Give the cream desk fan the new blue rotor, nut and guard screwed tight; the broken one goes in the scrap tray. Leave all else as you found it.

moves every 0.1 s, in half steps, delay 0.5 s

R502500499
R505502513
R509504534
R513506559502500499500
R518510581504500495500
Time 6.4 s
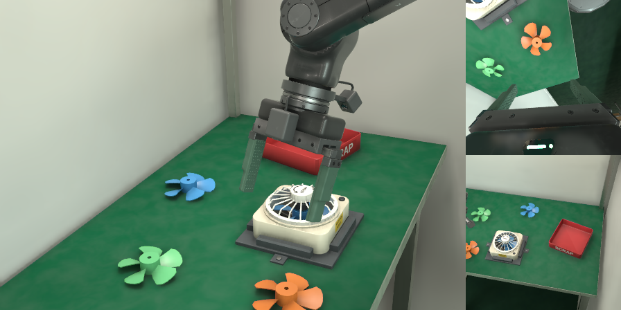C526 R511601418471591471568498427110e592487404

R521514598510502490500
R524518605517502482500
R527516606522502477500
R528516603527502474500
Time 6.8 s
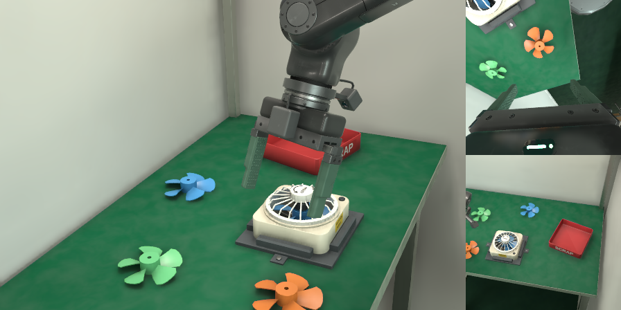C526 R512602425472592472568498427110e591488407

R522512588524500478500
R517508566517500484500
R512504544510500493500
R509502525505500497500
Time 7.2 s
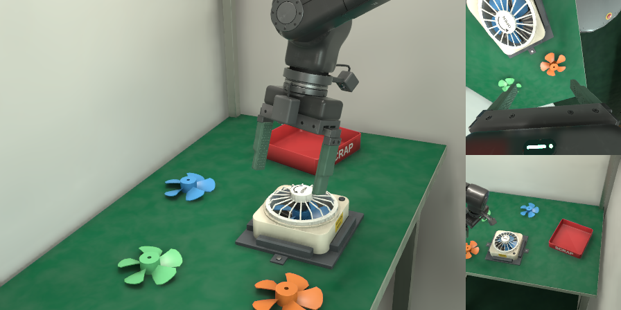C526 R518606450485598484567498426110e585490414

R503500510
R502500504
hold
hold
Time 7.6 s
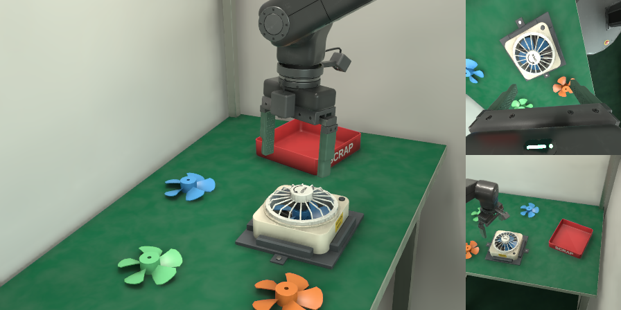C526 R521608462494600494567499426110e581493418

hold
hold
hold
R503498496
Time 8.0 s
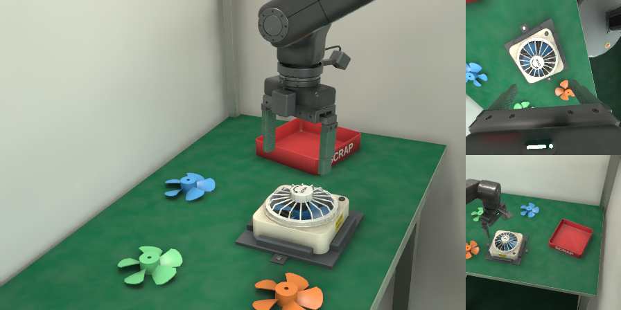C526 R521608464495600495567500425110e580493419

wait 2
R503500501500504500460
R505508509501524497460
R508518519502546495460
R511524526503562494460
R513526529505568493471
R512522523503556494500
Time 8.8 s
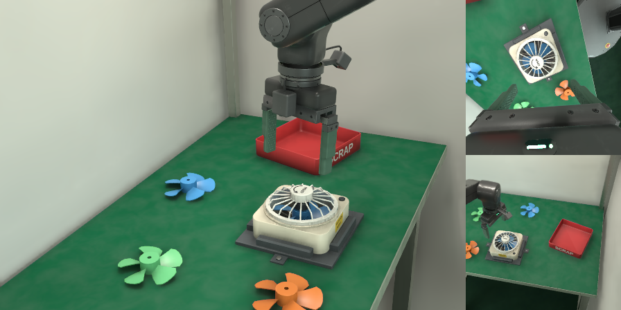C526 R522608463495600495566500425110e580493418

R508516514503540496500
R504508507502522499500
hold
hold
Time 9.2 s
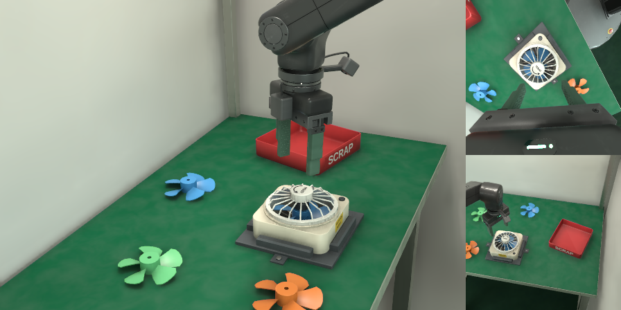C526 R523612468498600498535499406070e577495421

hold
R502498499
hold
hold
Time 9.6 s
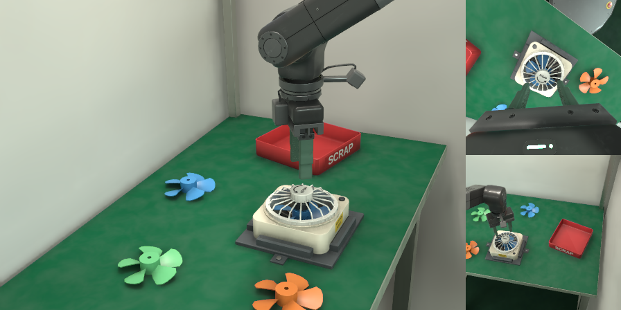C526 R524616471500600500510500401057e575496423

R504516500500524500500
R505534502500548500500
R504544503500556500500
R503544501500552500500
R502536499501532502500
R502526499501510502460
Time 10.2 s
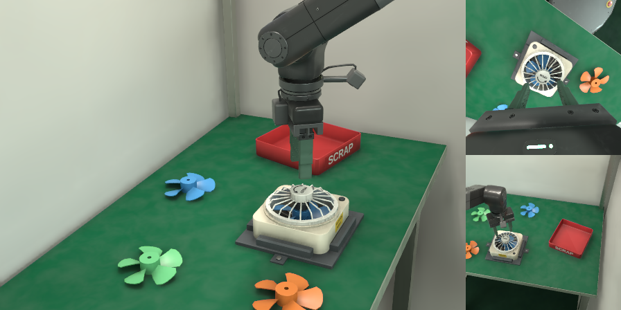C526 R524617471500600500504500400057e575496423

R501512497500500500460
R501504497500500500460
hold
R502498499500500500461
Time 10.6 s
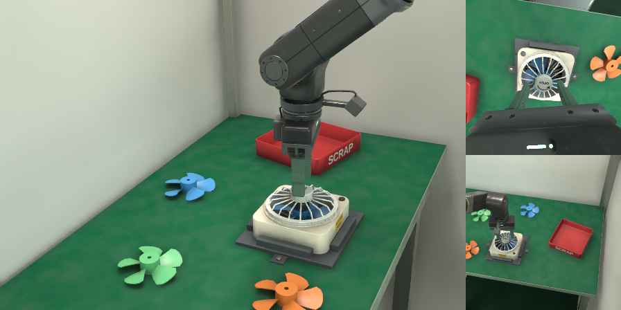C526 R525626472500600500469500405057e570500427

hold
hold
hold
R502498499500452500500
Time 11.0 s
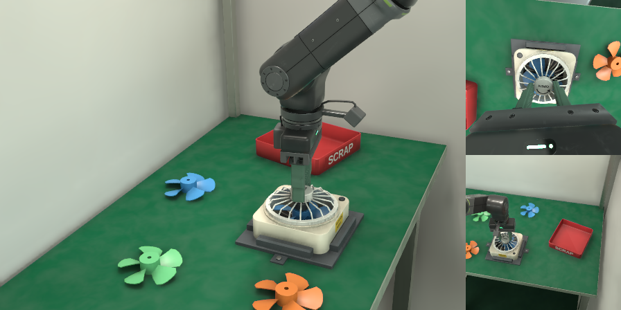C526 R525628471500600500468500405036e569501427

R502498499500406500500
R502498499500388500500
R502498499500386500500
R502498499500388500500
R502498499500388500500
R502498499500388500500
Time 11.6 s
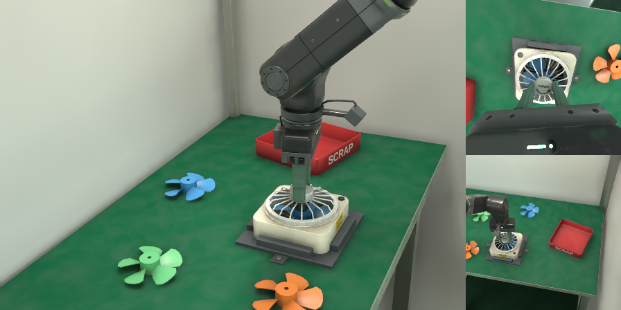C526 R525628471500600500501500400036e569501427

R502498499500388500500
R502498499500390500500
R502498499501390502500
R502498499501388502500
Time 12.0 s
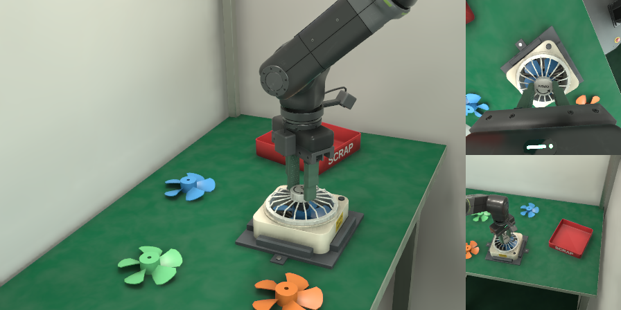C526 R525628471500600500576500435036e569501427

R502498499501388502500
R502498499501388502500
R502498499501388502500
R502498499501388502500
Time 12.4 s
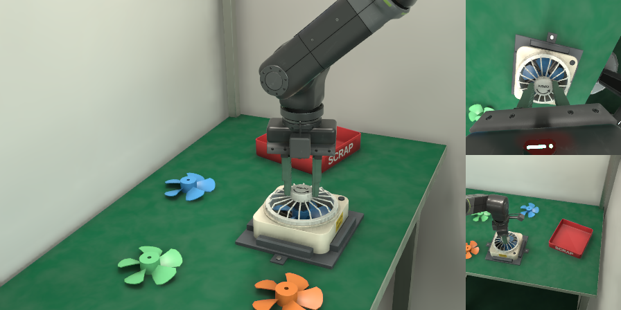C526 R525628471500600500599500512036e569500427

R502498499500388500500
R502498499500390500500
R502498499500390500500
R502498499500388500500
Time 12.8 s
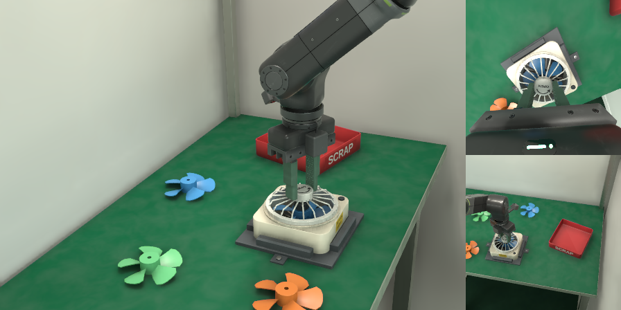C526 R525628471500600500565500576036e569500427

R502498499500388500500
R502498499500388500500
R502498499500388500500
R502498499500388500500
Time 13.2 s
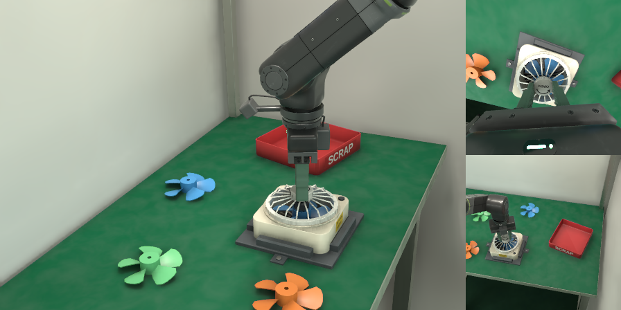C526 R525628471500600500488500599036e569500427

R502498499500388500500
R502498499500390500500
R502498499500390500500
R502498499500388500500
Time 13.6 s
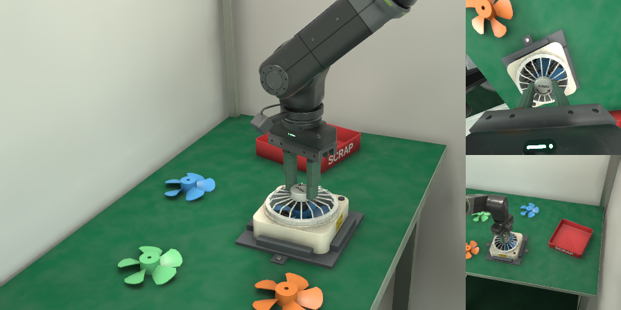C526 R525628471500600500418500557036e569500427

R502498499500396500500
R502498499500434500500
hold
hold
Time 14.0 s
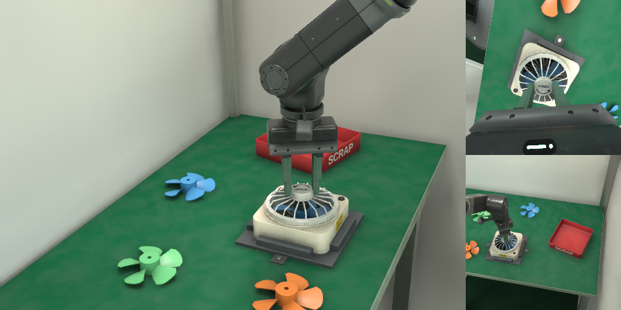C526 R525627471500600500403500478036e569500427

hold
R502498499500500500511
hold
hold
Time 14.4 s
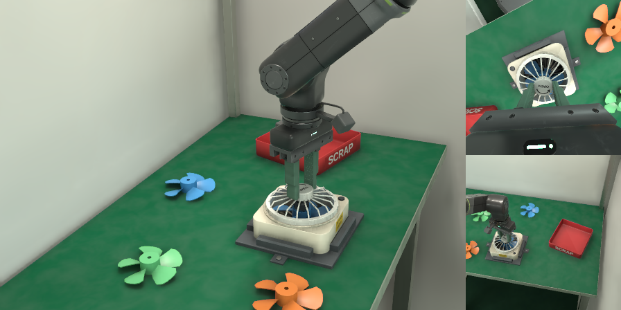C526 R525627471500600500433500426036e569500427

hold
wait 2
R502500499501526502500
R502500499501570502500
R502498499500600500500
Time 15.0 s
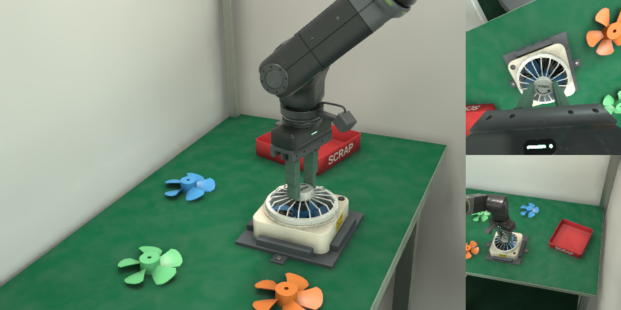C526 R525627471500600500433500426047e569500427

R502498499500610500500
R502498499500612500500
R502498499500612500500
R500498500500610500500
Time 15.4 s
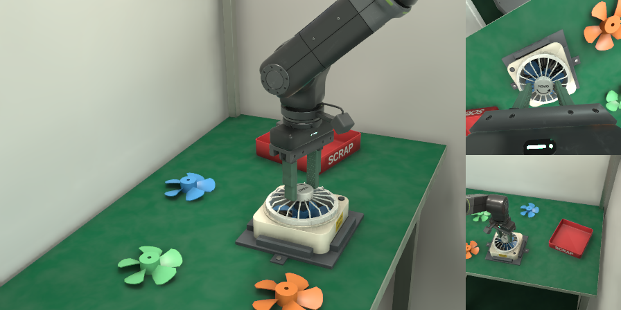C526 R525627471500600500417500444047e569500427

R502500499500610500500
R501500497500586500500
R501498497500542500500
R502498499
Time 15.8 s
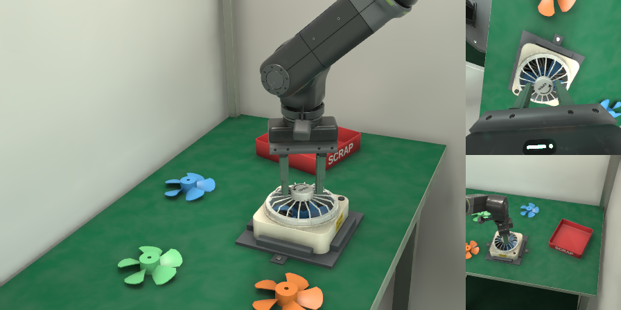C526 R525627471500600500403500524047e569500427

hold
R502498499500500500460
R502498499500500500460
R502498499501500502460
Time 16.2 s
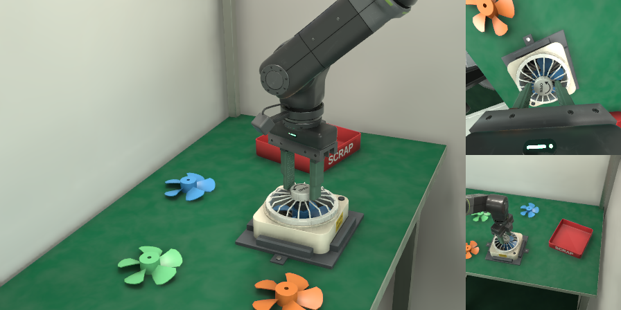C526 R525627471500600500433500575047e569500427

hold
R502500499500500500460
hold
R502498499500474500500
R502498499500430500500
R502498499500400500500
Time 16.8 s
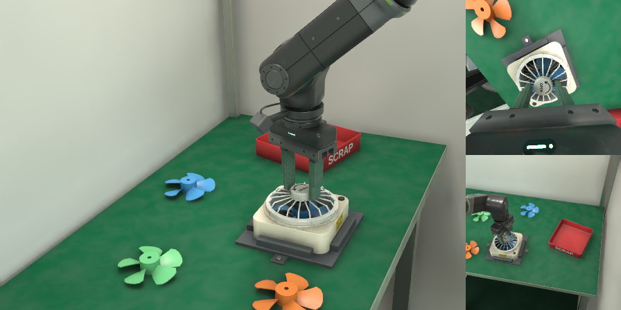C526 R525627471500600500433499575037e569500427

R502498499500390500500
R502498499500390500500
R502496499500390500500
R502496499500388500500
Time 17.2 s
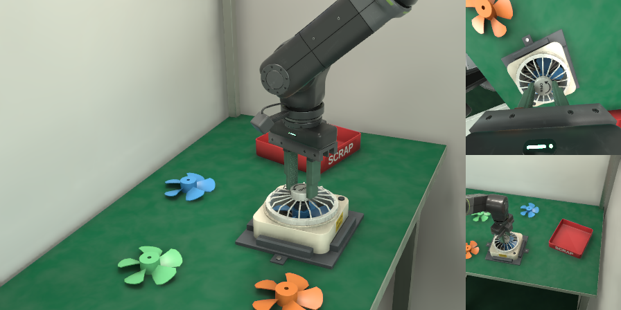C526 R525627471500600500423500564034e569500427

R502498499500388500500
R502494499502414499500
R502488499500458500500
R502488499
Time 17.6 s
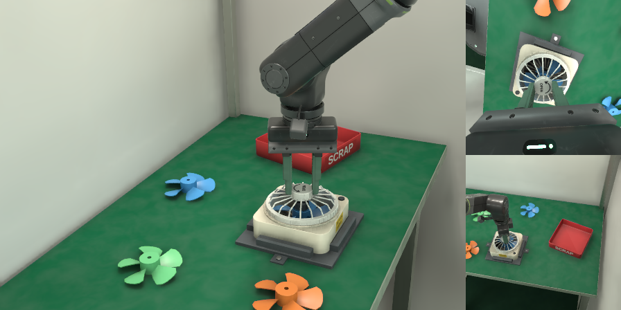C526 R525627471500600500401500488034e569500427

R502492499
hold
hold
hold
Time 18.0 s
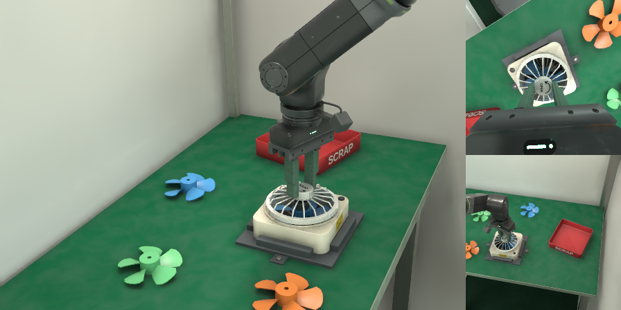C526 R525626471500600500432500427034e570500426

R504482500501514502500
R510466506501532502500
R527464522500562500500
R542474536499588498500
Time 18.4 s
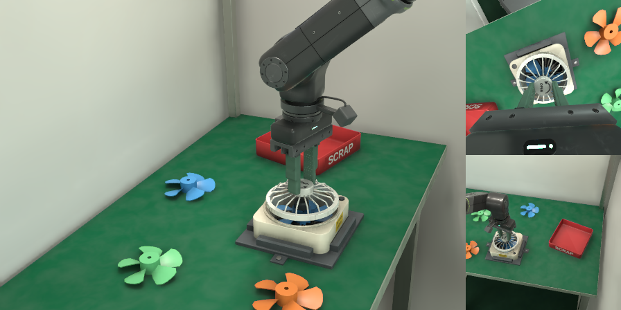C526 R525625471500600500433500426034e570499426

R550484546500600500500
R553490549500604500500
R555494548500604500500
R555498548501604497500
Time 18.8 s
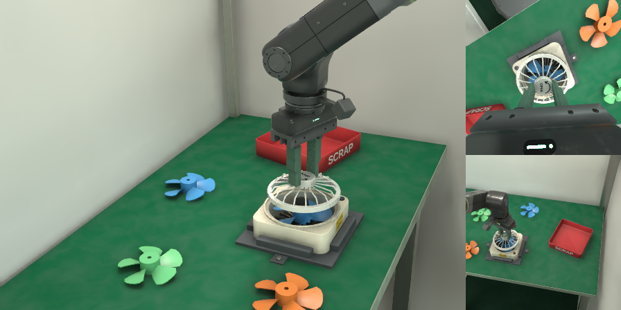C526 R527620473499600500416499445034e575497426

R555500548501604497500
R555500548500604500500
R554498546500604500500
R554500546500604500500
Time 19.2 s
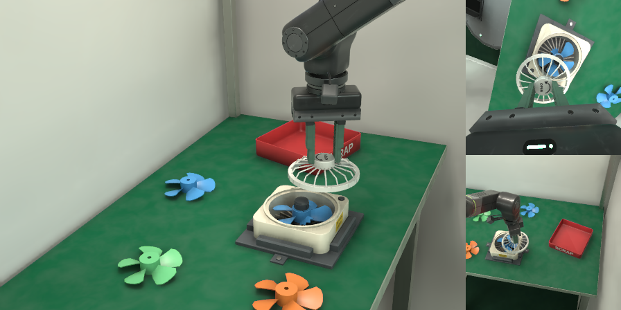C526 R540617485499600500404499529034e580496430

R552508547502604499500
R551518545502604499500
R543534538500604500500
R533548528500604500500
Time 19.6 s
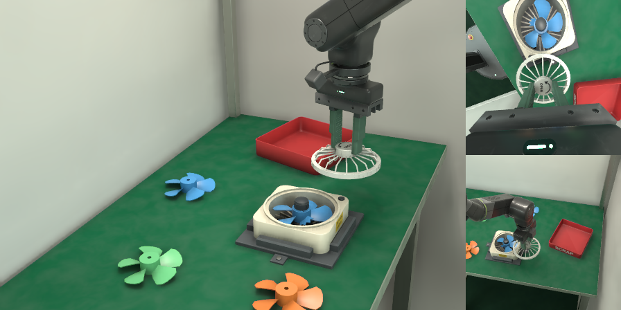C526 R552618496500600500453500588034e584496435

R519558515500602500500
R509562504500596500500
R504554498500572500500
R501540497500544500500
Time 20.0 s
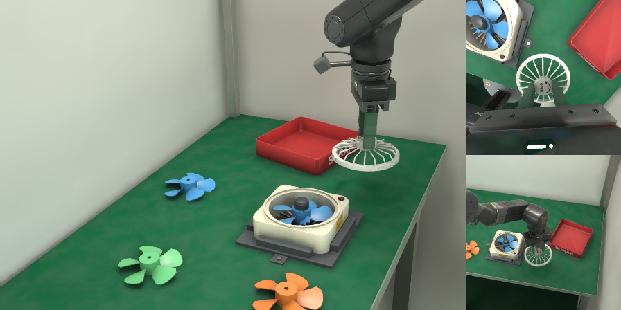C526 R561622504500600500519500598034e586499443

R501526497500522500500
R499518498500508500516
R501510497
hold
